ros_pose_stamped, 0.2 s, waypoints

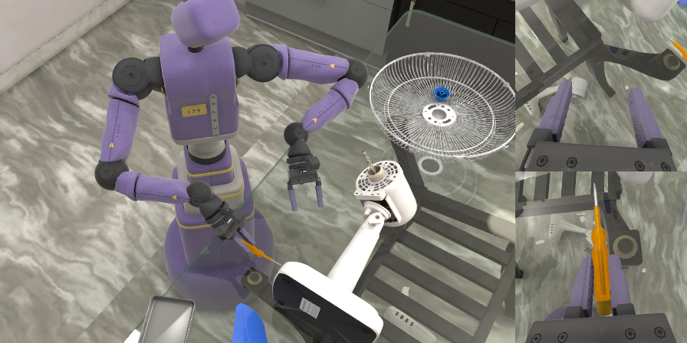R 428 56 59, 53 56 -64, 73 -69 0, 15. L 365 222 102, 81 0 -58, 0 -100 0, 56. Camera 1139 -38 1259, -61 11 -78, 18 98 -1
right_pose: {position: {x: 0.4281, y: 0.0564, z: 0.0590}, orientation: {x: -0.832, y: -0.359, z: -0.388, w: 0.167}}
right_gripper: {position: 0.0145}
left_pose: {position: {x: 0.3647, y: 0.2215, z: 0.1023}, orientation: {x: 0.890, y: -0.002, z: 0.456, w: 0.000}}
left_gripper: {position: 0.0558}

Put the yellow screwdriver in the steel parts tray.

right_pose: {position: {x: 0.4390, y: 0.0071, z: 0.0662}, orientation: {x: -0.856, y: -0.300, z: -0.398, w: 0.140}}
right_gripper: {position: 0.0004}
left_pose: {position: {x: 0.3647, y: 0.2216, z: 0.1023}, orientation: {x: 0.890, y: -0.002, z: 0.456, w: 0.000}}
